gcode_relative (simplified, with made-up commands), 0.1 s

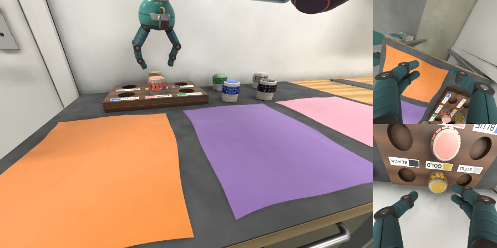R 671 -56 897, 30 7 -95, -16 99 2, 66, tips 0 -42 146, 12 40 147, -12 41 147. L 431 208 931, 0 0 -100, 94 33 0, 61, tips 0 40 145, 12 -39 147, -12 -38 147. Base. Head -14 29. Camera 185 -22 945, 85 -22 -48, -25 -97 0

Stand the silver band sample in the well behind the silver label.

T1 G91 G1 X-1.0 Y-19.0 Z1.6 A0.0 B-0.1 C-1.0 S65.8
T2 G91 G1 X0.0 Y0.0 Z0.0 A0.0 B0.0 C0.0 S62.2
